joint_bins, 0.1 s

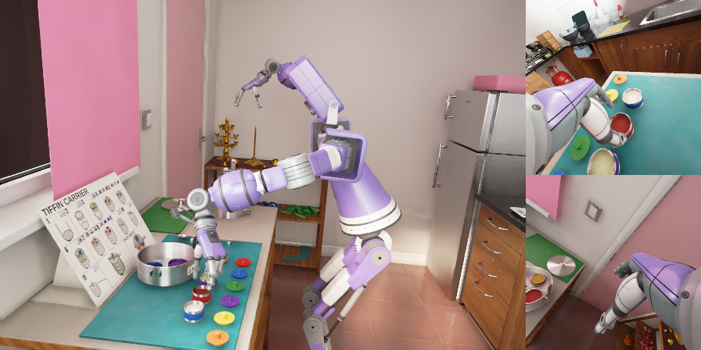R joints 19 124 33 89 115 -77 17, 464 -370 480, 0 0 -100, 100 0 0, 96, tips 15 -12 123, 21 106 124, 4 106 125, -13 107 122. L joints 118 69 -117 68 67 -88 144, 431 630 70, 15 15 -98, 71 -70 0, 39, tips 15 -9 124, 15 -84 125, 6 -43 74, -10 -41 66. Torso joints 442. Base. Camera 197 1581 623, 9 -97 -24, -99 -10 6

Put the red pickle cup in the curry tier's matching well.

128 128 128 128 128 128 128 255 128 128 128 128 128 128 128 128 128 128 128 128 123 126 128 125 129 132 129 108 128 128 128 128 127 128 128 128 128 128 128 128 128 128 128 128
